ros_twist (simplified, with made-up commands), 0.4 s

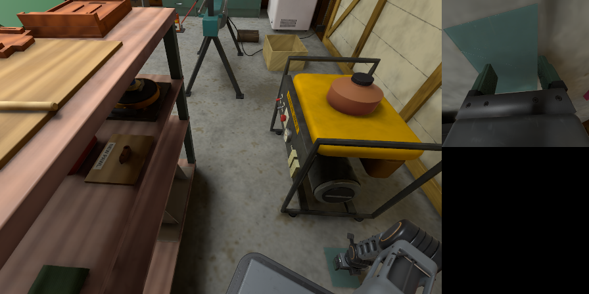R 450 -191 25, 6 -12 -99, 37 -92 13, 76. Base. Head 28 48. Camera 9 204 1042, 59 31 -74, 47 -88 0

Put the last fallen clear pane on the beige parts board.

twist: {linear: {x: -0.006, y: 0.009, z: 0.016}, angular: {x: -0.23, y: -0.08, z: -0.01}}
gripper: {position: 0.074}
cmd_vel: {linear: {x: 0.000, y: 0.000}, angular: {z: 0.000}}
head: {pan: 0.00, tilt: 0.00}
